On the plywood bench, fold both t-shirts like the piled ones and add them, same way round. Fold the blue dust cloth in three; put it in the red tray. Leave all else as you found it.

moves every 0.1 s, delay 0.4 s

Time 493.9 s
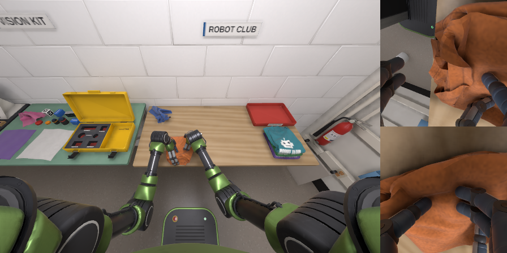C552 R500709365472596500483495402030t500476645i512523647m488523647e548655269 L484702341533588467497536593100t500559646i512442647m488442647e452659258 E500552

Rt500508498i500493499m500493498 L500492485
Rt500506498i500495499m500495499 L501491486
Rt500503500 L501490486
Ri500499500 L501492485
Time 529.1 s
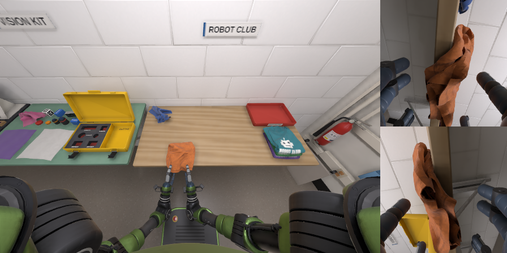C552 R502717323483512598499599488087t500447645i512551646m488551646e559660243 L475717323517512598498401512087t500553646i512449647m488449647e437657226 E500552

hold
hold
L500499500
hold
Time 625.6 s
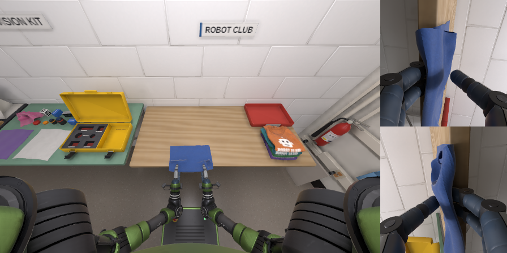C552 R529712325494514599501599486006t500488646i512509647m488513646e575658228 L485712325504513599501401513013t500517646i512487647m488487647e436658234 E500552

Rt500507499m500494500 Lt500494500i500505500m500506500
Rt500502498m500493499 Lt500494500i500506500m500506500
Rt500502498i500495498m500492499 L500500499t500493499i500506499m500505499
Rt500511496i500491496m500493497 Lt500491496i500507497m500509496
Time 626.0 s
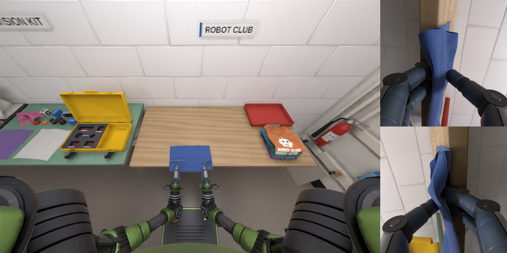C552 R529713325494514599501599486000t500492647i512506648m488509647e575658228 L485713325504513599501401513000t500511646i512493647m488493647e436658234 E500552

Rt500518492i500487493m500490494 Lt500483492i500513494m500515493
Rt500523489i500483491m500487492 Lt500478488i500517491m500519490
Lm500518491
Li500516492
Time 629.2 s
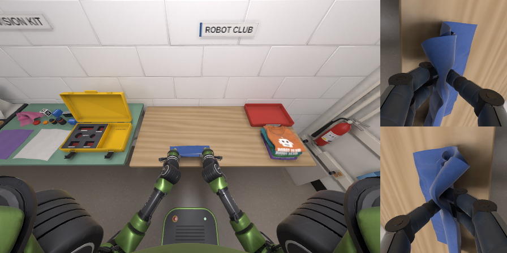C552 R530694341494590543493543410000t500494647i512504648m488506647e569658224 L485694340505590543492458590000t500508646i512496647m488496648e440658226 E500552

R501500513480501499500 L499500512480499500500
R501501513480501500500 L499501512480499500500
R501502513480501500500 L498502512481499499500
R501503513480501499500 L498503512481499499500
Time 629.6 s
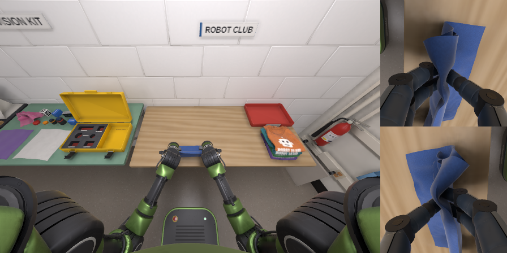C552 R529694345495597523492522403000t500494647i512504648m488506647e562660237 L485694344505597522491479597000t500508646i512496647m488496648e447660238 E500552

R501503513480501499500 L498504511480499500500
R501504513481500499500 L499505511480499500500
R501505513481500499500 L499505511480500500500
R501506513481500499500 L499506511480500500500
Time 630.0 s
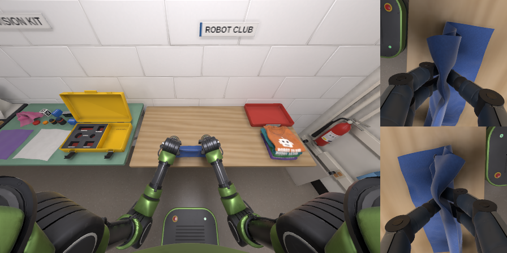C552 R529695349494600503492503400000t500494647i512504648m488506647e558660247 L485695347506600503491498600000t500508646i512496647m488496648e452660248 E500552

R501506512480500499500 L498506511480500500500
R501507512480500499500 L498507511481500500500
R501508511480500499500 L498508511481500500500t500480490
R501510511481500499500 L499510511481500500500
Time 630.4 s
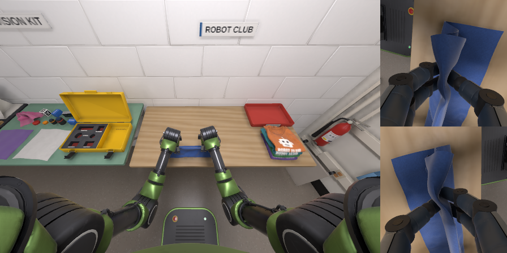C552 R529697353495598479491479403000t500494647i512504648m488506647e553656266 L485697351506597478490522597000t500508646i512496647m488496648e457657265 E500552

R501512511481500500500 L499512511481500500500
R501514511481500500500 L498514510480501500500
R501515510481500500500 L498515510481501500500
R501513508484499499500 L498514507484500500500
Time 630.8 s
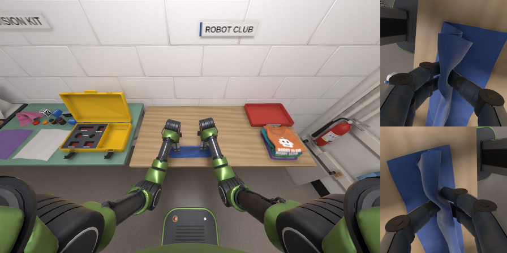C552 R529700356495592460491460409000t500494647i512504648m488506647e551653276 L485699353506592460490540591000t500508646i512496647m488496648e459654275 E500552

R501510505488500499500 L498510505488500500500
R501505502 L499506502
R501501500497500500500 L499501500497500500500
hold
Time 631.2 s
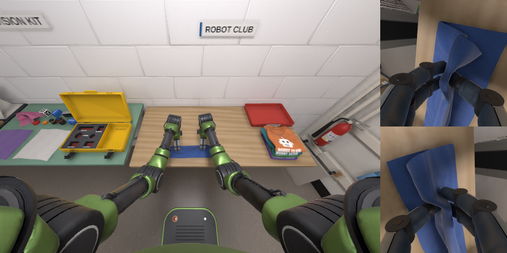C552 R529704359495581441492441420000t500494647i512504648m488506647e549645291 L485704356505580441491559580000t500508646i512496647m488496648e462647289 E500552

R502499499
hold
hold
hold
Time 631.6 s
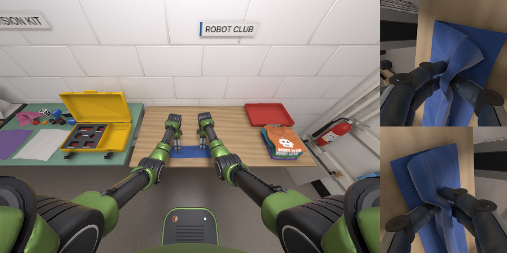C552 R529706359495576435492435425000t500494647i512504648m488506647e548639298 L485706357505575435491566575000t500508646i512496647m488496648e463642297 E500552

hold
Rt500517490i500485492m500488493 Lt500483491i500512494m500514493
Rt500505495i500497496m500497497 Lt500494495i500501497m500503496
Rt500491498i500510498m500509499 Lt500507498i500489499m500489498
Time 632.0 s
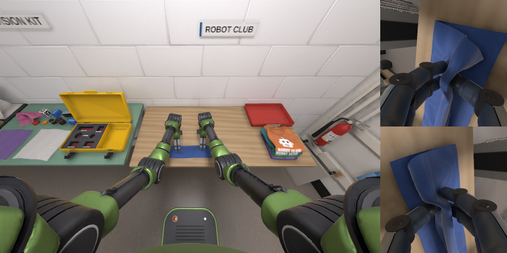C552 R529706360495576435492435425000t500494647i512504648m488506647e548639299 L485706357505575435491566575000t500508646i512496647m488496648e463642297 E500552

Rt500486500i500515499m500512500 Lt500512499i500485500m500485499
Rt500485501i500516500m500513500 Lt500513501i500484501m500484500
Rt500492501i500509501m500507501 Lt500508501i500491501m500491501
Rt500498500i500503500 Lt500502500i500497500m500497500
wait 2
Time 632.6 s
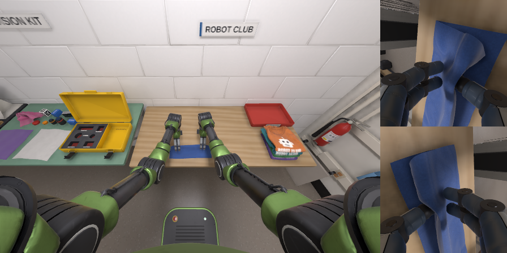C552 R530706360496576435492435425007t500487645i512511646m488512646e548639299 L485706357505575435491566575007t500513644i512489646m488489646e463642297 E500552

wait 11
R500498498
hold
hold
hold
hold
R500499502 L500500502
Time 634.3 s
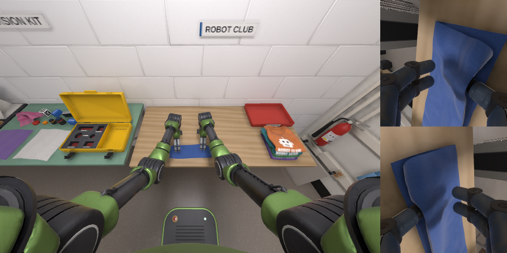C552 R530706360496576435492435425023t500480645i512519646m488519647e548639299 L485706357505575434491566575022t500520645i512481646m488481646e463642297 E500552

R500499506 L500499506501500500500
R499499512502500500500 L499499512502500500500
R499499516503500500500 L499498516503500500500
R499498517504500500500 L499497518504500500500
R499497518504501500500 L500496518505500500500
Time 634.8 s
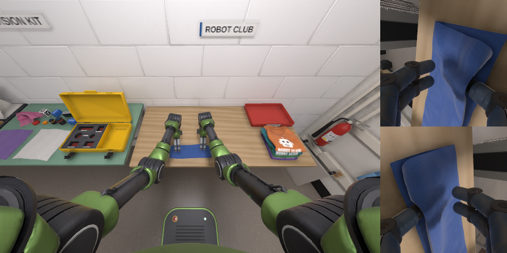C552 R530706360496576435492435425023t500480645i512519646m488519647e548639299 L485706358505575434491566575022t500520645i512481646m488481646e463642297 E500552

R500496518505501500500 L500495518506500500500
R500495518506500500500 L500495517506500500500
R500494517507500500500 L500494516507500500500
R499492516508500500500 L500491516508500500500
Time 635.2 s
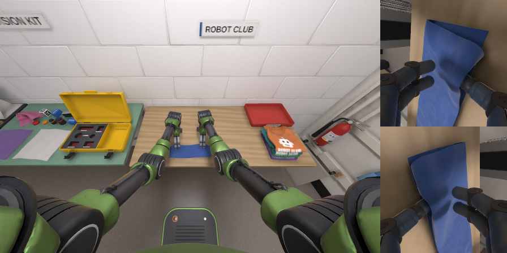C552 R529706365496577437492437423023t500480645i512519646m488519647e548635303 L484706363505577437491563577022t500520645i512481646m488481646e464639301 E500552

R499489514510500500500 L499489515510499500500
R499486512512500500500 L499486513511499500500
R500484509513501500500 L499484510513499501500
R500482506514501500500 L500482508514499501500
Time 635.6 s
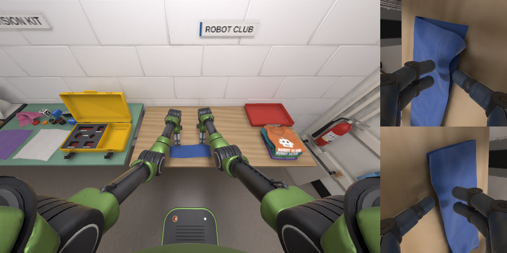C552 R529704372495582443491443419023t500480645i512519646m488519647e547632306 L485704370505582443491557582022t500520645i512481646m488481646e464637303 E500552

R500480502513502500500 L500481505514499501500
R500479500513502499500 L500480503513498501500
R501479500513502499500 L500479502512498501500
R500480500512502499500 L500480501512498501500
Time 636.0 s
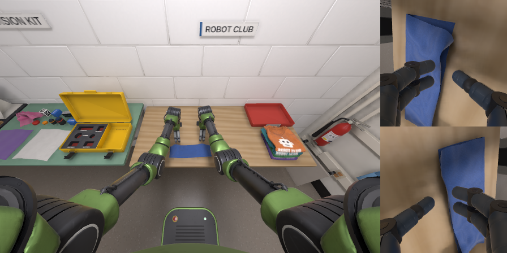C552 R529700377495589455491455411023t500480645i512519646m488519647e548637301 L485700375506589455490545589022t500520645i512481646m488481646e463640299 E500552

R500483499510502500500 L500483500510498501500
R500487499507501500500 L500486499508499501500
R500492498504501500500
L500496499502500500500
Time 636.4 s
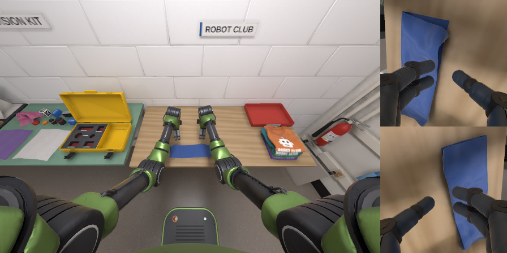C552 R529693378495595469488469406023t500480645i512519646m488519647e549643294 L484693376505595469488532594022t500520645i512481646m488481646e463644293 E500552

R500498499501500500500
L500499499
hold
hold
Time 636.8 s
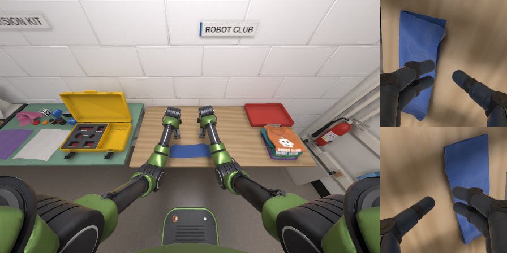C552 R529690378495597475487475404023t500480645i512519646m488519647e549645291 L484690377505597476486525596022t500520645i512481646m488481646e462646291 E500552

hold
R501500497t500496500i500504500m500504500 L499500497502492502500t500505500i500495500m500495500
R503500496501501499500t500493500i500507500m500507500 L497501496505483504500t500507500i500493500m500493500
R504500493503502499500t500494500 L496501493508471506500
R506500491504503499500 L495501492510463506500
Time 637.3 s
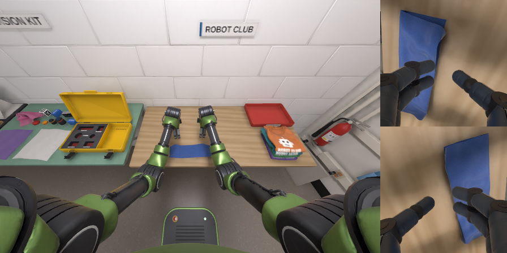C552 R529690378495597476487475404023t500480645i512519646m488519647e549645291 L484690377505597476487525596022t500520645i512481646m488481646e462646290 E500552

R506501491504503499500 L494501491512458506500
R506501491503503498500 L494502490513456505500
R506502492503503498500 L495502491513455503500
R505501492503504499500 L496503492513455501500
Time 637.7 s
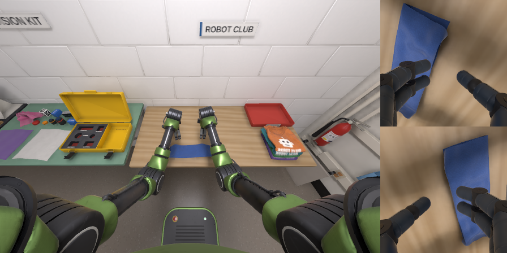C552 R530690376496597477486477404035t500474645i512525646m488525647e549646289 L484691375506598482466519592035t500526645i512475646m488475646e463648288 E500552

R505502492503504499500 L496503493514455499500
R505501493503505499500 L497503492515456497500
R505502493503505499500 L498502492516456495500
R504501494503505499500 L498502492517457492500
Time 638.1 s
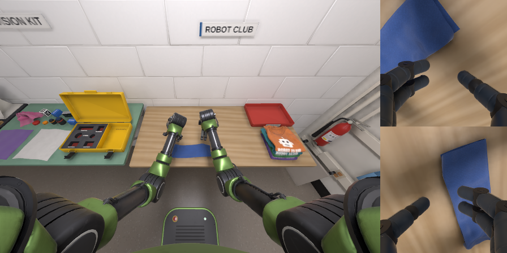C552 R532691374497598482481481404036t500473645i512526646m488526647e550649284 L482691373506600502421504561036t500527645i512474646m488474646e464651281 E500552

R504501494502506499500 L498502493517458490500
R503502494502506499500 L498503493517459487500
R503502494502507499500 L498503493516459485500
R503502494503508499500 L498503492515459483500
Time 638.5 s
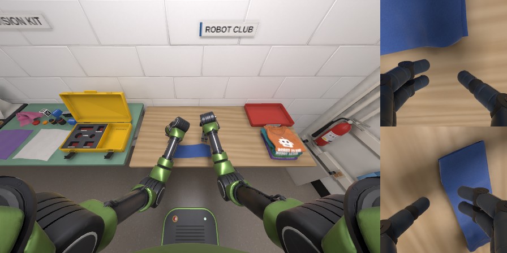C552 R534692372497599485476484404036t500473645i512526646m488526647e551650281 L481692371506598520402501521036t500527645i512474646m488474646e464652278 E500552

R503502494503509499500 L499502492513459481500
R503502493503510499500 L499502492511459479500
R503502492503511498500 L499502491509459478500
R502502491503513497500 L499503491508460477500
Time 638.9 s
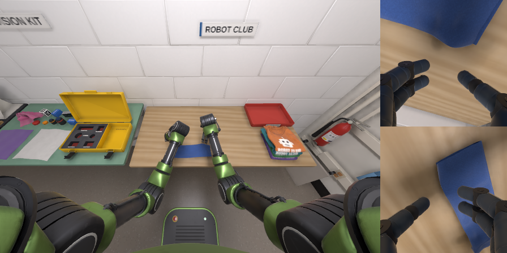C552 R535693370497599488468487406036t500473645i512526646m488526647e551652278 L480694370505590543406519471036t500527645i512474646m488474646e462655272 E500552

R502502491503515497500 L499503491507460477500
R501503490503517497500 L499503490506461476500
R501503490503519497500 L500502490505461475500
R501503490503520497500 L500502489503461474500
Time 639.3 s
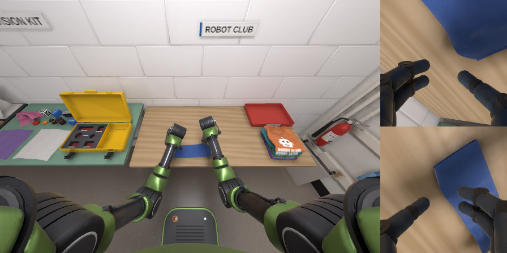C552 R536693368497600492457491410036t500473645i512526646m488526647e551653275 L480694368504583555436545437036t500527645i512474646m488474646e459656268 E500552

R500503490503521498500 L500503489500462473500
R500504489503522498500 L500503489497462473500
R500505488502524499500 L500503490493462473500
R501506488502525499500 L501503491489462474500
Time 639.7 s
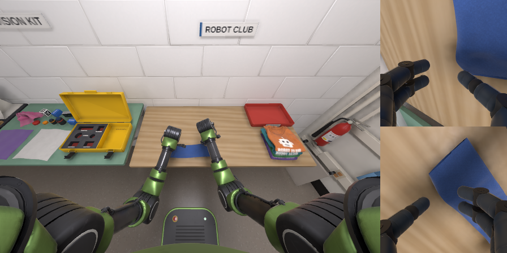C552 R536695366499600495441495419036t500473645i512526646m488526647e551654273 L480695365500580561477559423036t500527645i512474646m488474646e457657265 E500552

R500506489502525500500 L501504491485462476500
R501506490501525500500 L501504491483462478500
R501506490501524500500 L501504492482461480500
R501506490500523500500 L501504492482460482500
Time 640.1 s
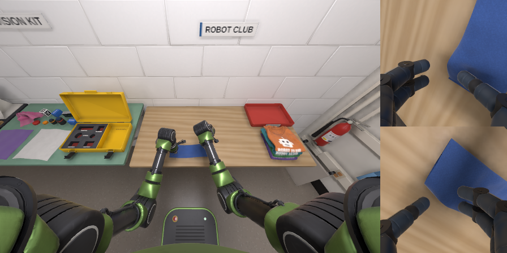C552 R536696363500600498422499437036t500473645i512526646m488526647e550654272 L480696362499582557530555422036t500527645i512474646m488474646e455658262 E500552

R500506491500522499500 L500505492481460484500
R500506491500521499500 L501505492481459487500
R500506492500520500500 L501506494480459490500
R500506492500519500500 L502506495479460492500
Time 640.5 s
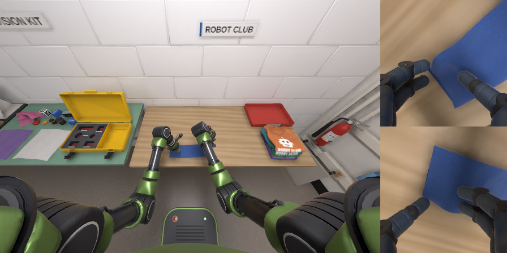C552 R537699359500600500407500464036t500473645i512526646m488526647e549654272 L480698359499593537577524441036t500527645i512474646m488474646e454657264 E500552

R500505494500516500500 L501506496481466495500
R500504495500512500500 L501504496485474497500
L501502497491484499500
hold
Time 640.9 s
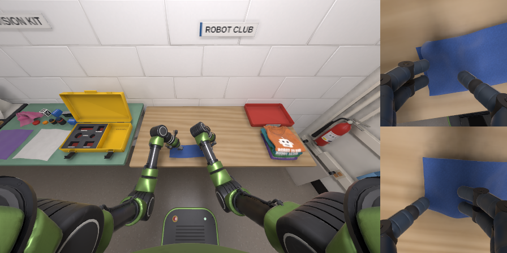C552 R537701357500600501401500487036t500473645i512526646m488526647e549654273 L481701356499599514598504479036t500527645i512474646m488474646e453657267 E500552

hold
hold
L500500499
hold
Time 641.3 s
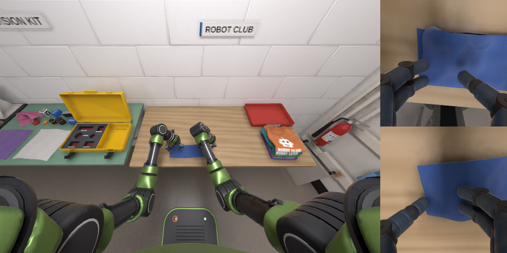C552 R536702355500600501400500497036t500473645i512526646m488526647e548653274 L481702355500600500600500502036t500527645i512474646m488474646e453656269 E500552

R500501499 L500501499
R500503499 L500502499
R500505500 L500505500
R499508500 L500508500
R499509500499501500500 L500510501501501500500
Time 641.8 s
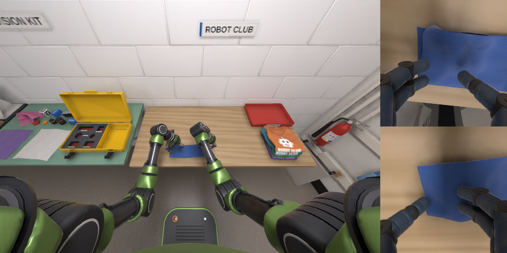C552 R536702356500600500400500497036t500473645i512526646m488526647e548653274 L481702355500600500600500503036t500527645i512474646m488474646e453656269 E500552

R498511500 L501511501
R498511500 L501511501
R498511500500500501500 L501511501
R499509500 L501509501
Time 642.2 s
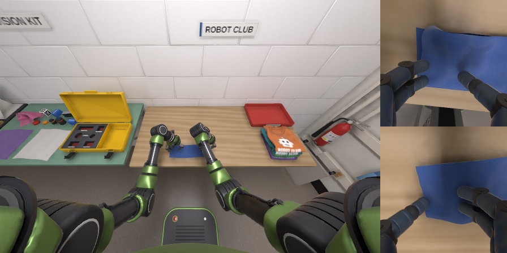C552 R536704356500600500400500497036t500473645i512526646m488526647e548653274 L481704355500600500600500503036t500527645i512474646m488474646e453656269 E500552

R499508500 L501508500
R500505500
L500503499
hold
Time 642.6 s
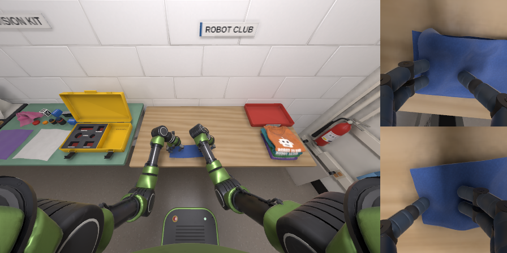C552 R536708356500600499400500498036t500473645i512526646m488526647e548653275 L481708356500600500600500502036t500527645i512474646m488474646e453656269 E500552

hold
hold
Lt500500501
R500500499
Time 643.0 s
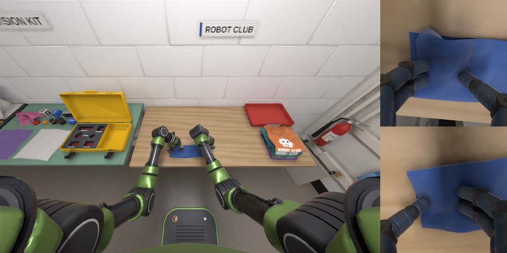C552 R535710356500600499400500498036t500473645i512526646m488526647e548653275 L481710356500600500600500502036t500527645i512474646m488474646e453656270 E500552

L500500499
R500501499 L500501500
R500501499 L500502500
R500502499 L500503500
L500503499
hold
L500502499t500500499
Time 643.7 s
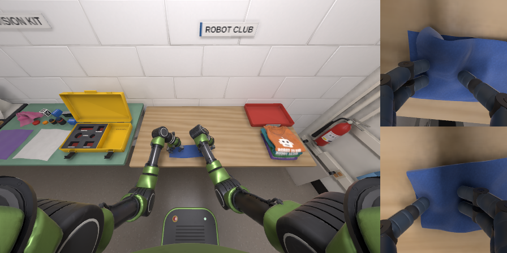C552 R535710356500600500400500498036t500473645i512526646m488526647e548653275 L481710356500600500600500502036t500527646i512474646m488474646e453656270 E500552

R500501499
Rm500500499 Lm500500501
Li500500501
hold
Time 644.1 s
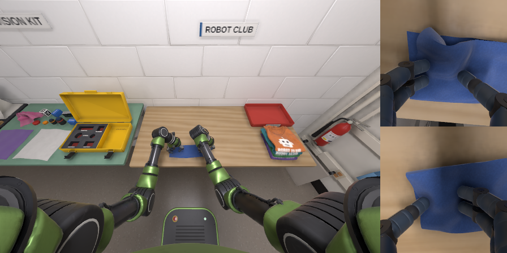C552 R535710356499600500400499498036t500473645i512526646m488526647e548653275 L481711356500600501600500502036t500527646i512474646m488474646e453656270 E500552

hold
R501500500 Lt500500501
R501501500
R500502500m500500501 Li500499500
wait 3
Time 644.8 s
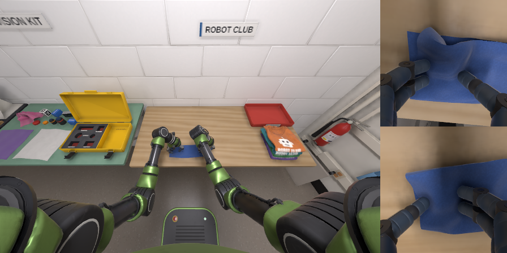C552 R535711357500600500400500498036t500473645i512526646m488526646e548653275 L481711357500600501600500502036t500527646i512474647m488474647e453656270 E500552

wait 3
Ri500500501 Lt500501500
Rm500501501
Rt500502500i500498500m500498500 Lt500497500i500502501m500503500
R499502499t500505500i500495500m500495500 L502502499t500495500i500505500m500505500
R498502499m500495500 L503502499t500495500m500505500
R497501499t500505500i500495500m500495500 L504502499t500494500i500506500m500505500
R497502499t500505500i500495500m500495500 L505502499t500494500i500505500m500505500
R497502499t500505500i500495500m500495500 L505502499t500494500i500505500m500505500
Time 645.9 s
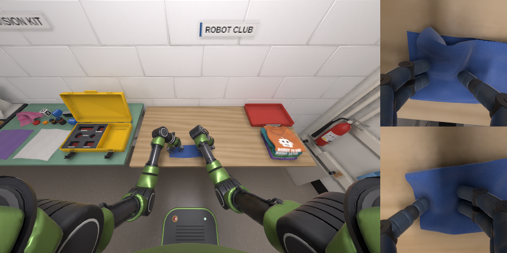C552 R535711357499600500400499498034t500474645i512525647m488525647e548653276 L481711357500600501600500502034t500526646i512475647m488475647e453656270 E500552

R497501499t500505500i500495500m500495500 L505502499t500494500i500505500m500505500
R497501499t500505500i500495500m500495500 L505502499t500494500i500505500m500505500
R496502499t500505500i500495500m500495500 L505503499t500494500i500505500m500505500
R496502499t500505500i500495500m500495500 L505503499t500494500i500506500m500505500
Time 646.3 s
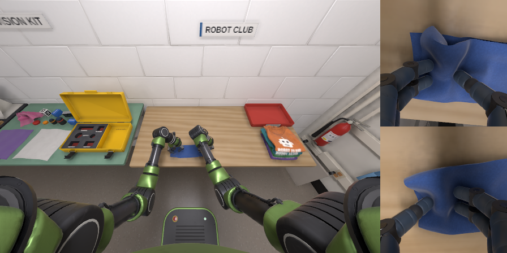C552 R534711357499600500400499498025t500479645i512521646m488520647e548653276 L482711357500600501600500502024t500521646i512480647m488479647e454656270 E500552

R496502499t500505500i500495500m500495500 L504502498t500494500i500506500m500505500
R496502499t500506500i500495500m500495500 L504502498t500494500i500506500m500505500
R496502499t500506500i500495500m500495500 L504503498t500493499i500506499m500506499
Rt500506500i500495500m500494500 Lt500498499i500507499m500507499
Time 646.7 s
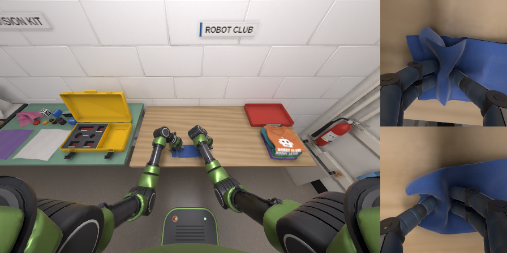C552 R533711357499600500400499498015t500484646i512516647m488516647e547652276 L483711357500600501600500502013t500515646i512484647m488485647e454656271 E500552

Rt500501499i500495500m500494500 L502503499i500507499m500502499
Ri500494500m500494500 Lt500495498i500504498m500504498
Ri500493499m500493499 Lt500488495i500508496m500508496
R500502498i500493499m500495499 Lt500482492i500512494m500513495
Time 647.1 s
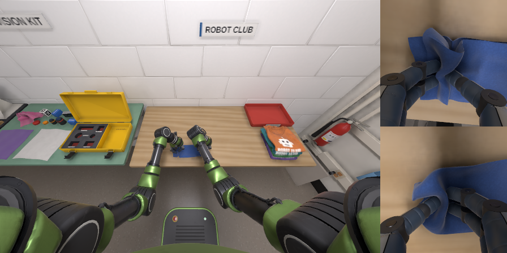C552 R532711357500600500400500498006t500488646i512511647m488511647e546652277 L485711357500600501600500502005t500510647i512488648m488487648e454656271 E500552

Rt500506498i500496498m500496498 L501502499t500481490i500515493m500514494
R501502498t500513495i500492496m500491496 Lt500482491i500514494
Rt500519491i500487493m500487493
Rt500520490i500486493m500486493 L500502498
